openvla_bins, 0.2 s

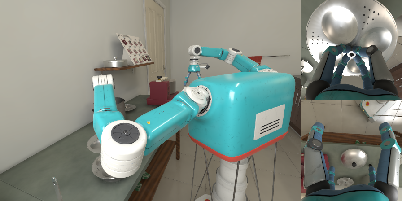R 299 -125 1048, 5 96 29, -89 17 -41, 126, tips 0 -73 123, 72 0 123, 0 72 123, -72 0 123. L -160 146 604, 5 95 30, 51 -28 81, 10, tips 0 11 122, 12 0 122, 0 -13 122, -12 0 122. Base. Camera 467, -5 -96 -29

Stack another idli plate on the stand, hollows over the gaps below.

128 128 128 128 128 128 255 128 128 128 128 128 128 128 128 128 128 128 128 129 145 132 128 128 128 0 128 128 128 128 128 128 128 128 128 128 128 128 128 128 128
